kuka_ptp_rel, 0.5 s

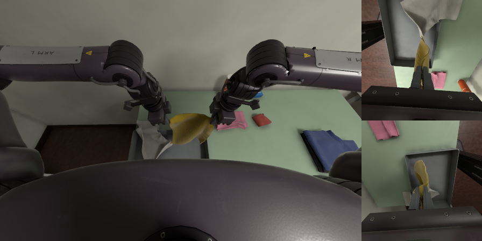R joints 106 53 -103 132 -74 8 79, 358 -136 397, 0 17 -99, -100 0 0, 5. L joints 101 40 -98 128 -72 6 89, 357 60 398, 0 -21 -98, 100 1 0, 3. Torso joints 939. Base. Head 0 62. Camera 121 -1 850, 47 0 -88, 0 -100 0

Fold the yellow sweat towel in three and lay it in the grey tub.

R: PTP_REL {A1 0.00, A2 0.02, A3 0.00, A4 -0.05, A5 -0.01, A6 0.02, A7 -0.07}
R: GRIP(0.8)
L: GRIP(0.0)
